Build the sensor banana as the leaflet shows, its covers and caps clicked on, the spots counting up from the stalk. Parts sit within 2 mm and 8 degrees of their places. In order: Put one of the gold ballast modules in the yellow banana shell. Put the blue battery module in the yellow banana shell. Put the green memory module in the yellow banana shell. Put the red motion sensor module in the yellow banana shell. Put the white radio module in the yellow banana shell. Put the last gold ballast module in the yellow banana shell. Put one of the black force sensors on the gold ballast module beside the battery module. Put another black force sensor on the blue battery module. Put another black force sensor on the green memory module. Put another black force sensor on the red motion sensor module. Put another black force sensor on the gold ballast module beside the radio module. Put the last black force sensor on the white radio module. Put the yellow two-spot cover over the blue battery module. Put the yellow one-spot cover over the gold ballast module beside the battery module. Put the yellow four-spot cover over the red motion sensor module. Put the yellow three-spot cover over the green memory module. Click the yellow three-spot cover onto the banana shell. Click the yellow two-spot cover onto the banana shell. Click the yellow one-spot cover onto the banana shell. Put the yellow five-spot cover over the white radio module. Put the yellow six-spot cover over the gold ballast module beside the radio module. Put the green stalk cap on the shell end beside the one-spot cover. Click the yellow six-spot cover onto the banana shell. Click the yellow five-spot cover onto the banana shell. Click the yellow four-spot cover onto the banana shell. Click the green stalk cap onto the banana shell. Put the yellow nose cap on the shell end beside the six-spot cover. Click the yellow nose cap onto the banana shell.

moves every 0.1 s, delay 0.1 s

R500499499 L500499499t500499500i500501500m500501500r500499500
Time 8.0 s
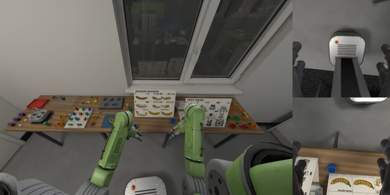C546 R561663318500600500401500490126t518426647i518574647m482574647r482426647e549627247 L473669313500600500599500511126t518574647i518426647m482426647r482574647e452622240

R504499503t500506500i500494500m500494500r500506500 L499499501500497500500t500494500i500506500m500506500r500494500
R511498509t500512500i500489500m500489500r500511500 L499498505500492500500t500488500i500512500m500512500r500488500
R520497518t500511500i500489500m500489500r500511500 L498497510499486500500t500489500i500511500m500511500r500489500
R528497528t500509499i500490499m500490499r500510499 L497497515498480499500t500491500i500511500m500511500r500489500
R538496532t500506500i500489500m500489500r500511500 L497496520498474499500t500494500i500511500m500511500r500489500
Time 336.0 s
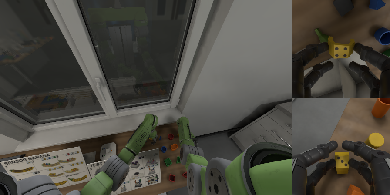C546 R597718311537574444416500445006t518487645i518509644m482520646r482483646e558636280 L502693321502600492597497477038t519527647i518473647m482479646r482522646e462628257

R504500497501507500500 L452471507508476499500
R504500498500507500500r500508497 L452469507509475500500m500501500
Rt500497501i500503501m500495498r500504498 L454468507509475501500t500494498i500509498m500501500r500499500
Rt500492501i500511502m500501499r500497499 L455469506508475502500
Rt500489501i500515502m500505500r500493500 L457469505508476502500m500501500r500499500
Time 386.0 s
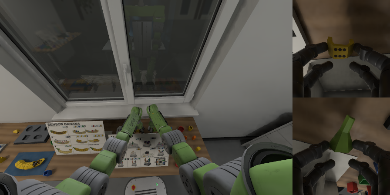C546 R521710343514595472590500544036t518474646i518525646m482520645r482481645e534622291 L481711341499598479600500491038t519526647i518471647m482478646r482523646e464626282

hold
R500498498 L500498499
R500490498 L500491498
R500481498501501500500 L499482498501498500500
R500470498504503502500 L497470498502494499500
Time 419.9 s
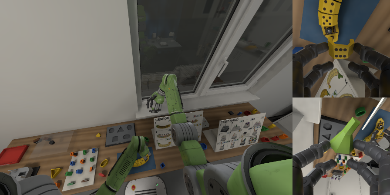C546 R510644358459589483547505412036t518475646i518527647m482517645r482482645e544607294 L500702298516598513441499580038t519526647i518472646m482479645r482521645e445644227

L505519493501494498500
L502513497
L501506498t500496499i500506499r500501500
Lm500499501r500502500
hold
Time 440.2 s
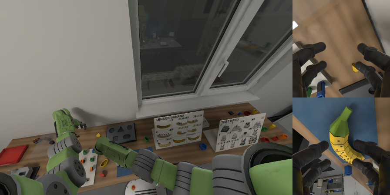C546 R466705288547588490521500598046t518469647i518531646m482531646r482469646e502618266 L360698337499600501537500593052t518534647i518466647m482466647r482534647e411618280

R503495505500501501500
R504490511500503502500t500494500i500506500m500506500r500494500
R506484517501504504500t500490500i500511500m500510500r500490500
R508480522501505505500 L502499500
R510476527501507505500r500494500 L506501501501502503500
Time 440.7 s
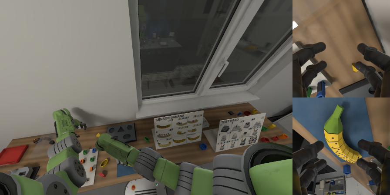C546 R468700294542590488526501597063t518460647i518539647m482539646r482461647e507616268 L360698337499600501537500593052t518534647i518466647m482466647r482534647e411618280

R511473532501508506500i500502500 L512503501502505506500
R512472533501508507500 L519506502504508508500
R512472533501509508500 L523507504506510510500
R512472534502510508500 L526509504506511511500
R512471534503510508500 L527511504507512512500
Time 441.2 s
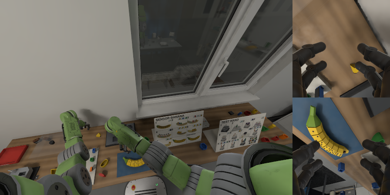C546 R472686312527595484541504591069t518458647i518543647m482542646r482457646e515612274 L368701339486599508549500587052t518534647i518466647m482466647r482534647e425630272

R512471534503510509500 L528513504508512512500
R512472534503511509500 L527513504509512511500
R512472534504511509500 L525514504509511509500
R512472534505512510500 L522514503508510508500
R513473534506513510500 L517512502506507506500
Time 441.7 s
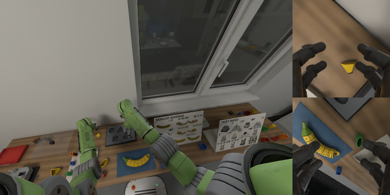C546 R478670332506599487558507581069t518458647i518543647m482542646r482457646e523608280 L381709343470592527567500575052t518534647i518466647m482466647r482534647e438639258

R514473533506513511500 L512509501504505504500
R514473533506513511500 L507504500503503502500
R513475531507513510500
R511478527507511509500
R510482522506510507500 L500500499
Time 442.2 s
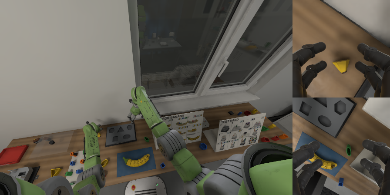C546 R483656350484599500574512566069t518458647i518543647m482542646r482457646e529608283 L385712344468588534571499570052t518534647i518466647m482466647r482534647e440641255

R508486515505508506500
R506490510504505504500
R503495504
R501498501501501501500
hold
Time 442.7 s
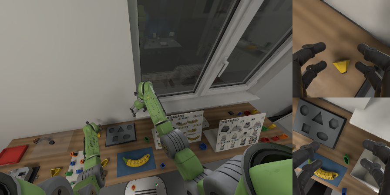C546 R486651357477597508580514559069t518458647i518543647m482542646r482457646e531609284 L385712344468588534571499570052t518534647i518466647m482466647r482534647e440641255

R501500499500500500500
hold
hold
L501506499500499501500
L501515499
L501518499
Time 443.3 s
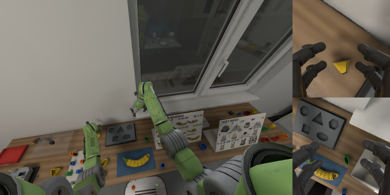C546 R486651358477597508580514559069t518458647i518543647m482542646r482457646e531609284 L385714344467588533571500571052t518534647i518466647m482466647r482534647e440641256

L501517499500500500500
L501513499
L501508500
L501504499
hold
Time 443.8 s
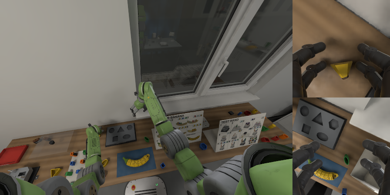C546 R486651358477597508580514559069t518458647i518543647m482542646r482457646e531609284 L385722344467588533571500571052t518534647i518466647m482466647r482533647e439641258

Lr500501500
hold
Lt500496499i500503500m500503500r500497500
L500501498t500494499i500509500m500508500r500491500
L500502498t500494500i500505500m500511500r500490500
Lt500495500i500506500m500505500r500495500
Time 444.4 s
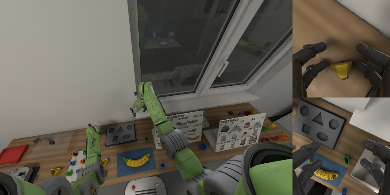C546 R486651358477597508580514559069t518458647i518543647m482542646r482457646e531609284 L385722344467588533571500571042t518529646i518471647m482470647r482530647e439641258

Lt500495500i500505500m500505500r500495500
Lt500498499i500504499m500503499r500497499
Lt500496499i500507498m500509498r500491498
Li500506498
Lt500496499i500506498m500510498r500490498
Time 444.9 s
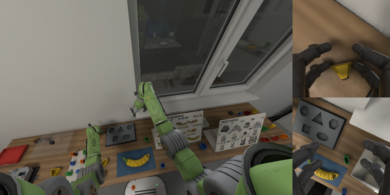C546 R486651358477597508580514559069t518458647i518543647m482542646r482457646e531609284 L384722344467588533571500571028t518523646i518479646m482474646r482526646e439641258

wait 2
Li500501500
Lt500502501i500497501m500506499r500494499
Lt500506501i500492502m500500499r500499500
Lt500508501i500488502m500496500r500503500
Lt500507501m500496501r500504501
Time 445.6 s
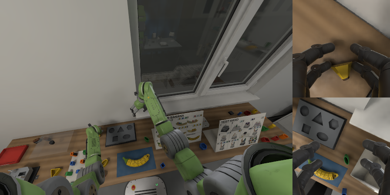C546 R486651358477597508580514559069t518458647i518543647m482542646r482457646e531609284 L385722344467588534571500571030t518524646i518479646m482474646r482526646e439641258

Lm500497501r500504501
Lm500496501r500505501
L502502497499498500500
L502503496499495500500t500497500i500502500m500501501r500499501
Lt500495500i500505500m500504500r500496500
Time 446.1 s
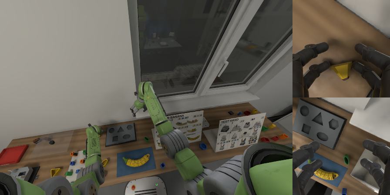C546 R486651358477597508580514559069t518458647i518543647m482542646r482457646e531609284 L385722344466588532569500572042t518529647i518471646m482471646r482528646e439641259

Lt500495500m500505500
Lt500499500i500501500m500502500r500498500
Lt500497499i500504499m500506499r500494499
R500499499 Lt500495498i500507498m500509498r500491498
hold
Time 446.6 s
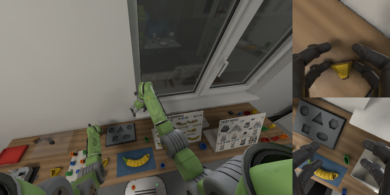C546 R486651358477597508580514559069t518458647i518543647m482542646r482457646e531609284 L385722344465588532568500574028t518522646i518478645m482474646r482527646e439641259

Lt500496499i500505499m500509498r500490498
hold
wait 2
Lt500505502i500494502m500503500r500497501
Lr500496501
Lm500504501
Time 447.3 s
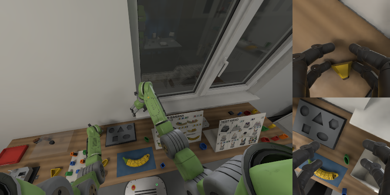C546 R486651358477597508580514559069t518458647i518543647m482542646r482457646e531609284 L385722344465588532568500574027t518522646i518479646m482474647r482526647e439641259

Lm500505500r500495500
Lm500506500
Lr500494499
L501503498m500506499r500493499
L501500498m500507499
L501495498r500492499
L501488498m500508498
L500481499r500491498
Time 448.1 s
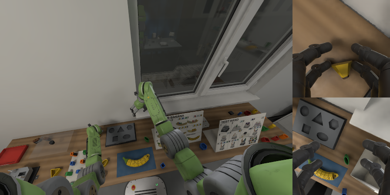C546 R486651357477597508580514559069t518458647i518543647m482542646r482457646e532609284 L385719343465588531568500574030t518523647i518477646m482474648r482526648e440641257

L501479498m500509498
L501478499m500509498r500490498
L501482499m500510497
L500486500r500489497
L500493500
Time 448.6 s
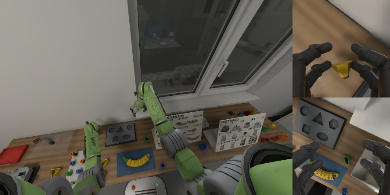C546 R486651358477597508580514559069t518458647i518543647m482542646r482457646e531609284 L385710343465588531568500574030t518523647i518477646m482475647r482526648e441641255

Lm500510497r500488496
L501499499
Lm500511497r500487496
hold
Lm500512497r500487496
L501504499
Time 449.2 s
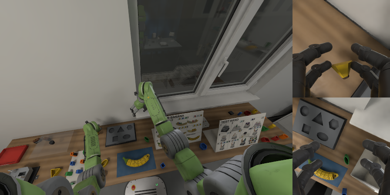C546 R486651357477597508580514559069t518458647i518543647m482542646r482457646e531609284 L385709343465588531568500574030t518523647i518477646m482475647r482525647e441641255

L501511500m500513496r500486495
L501517500
L501520499m500514496r500486495
L501518499r500485495
L501513498m500514496
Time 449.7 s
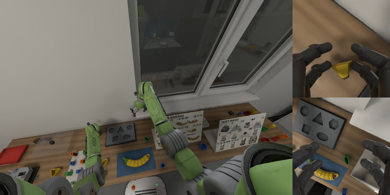C546 R486651357477597508580514559069t518458647i518543647m482542646r482457646e531609284 L385718343465589531568501574030t518523647i518477646m482475647r482525647e440641257

L501508499
L501504499t500502500i500497500m500512496r500486495
L501502499t500506500i500493500m500508497r500491496
Lm500507497r500492496
Lm500506497r500493496
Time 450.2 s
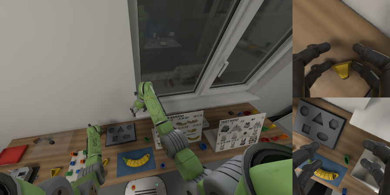C546 R486651357477597508580514559069t518458647i518543647m482542646r482457646e531609284 L385721343465589531568501574040t518528647i518472646m482474646r482525646e439641258

L500498499r500494497
Lm500505498r500494498
Lr500495499
L501500499501497500500m500504499r500496499
L501500498501494500500t500498500i500501500m500502500r500498500
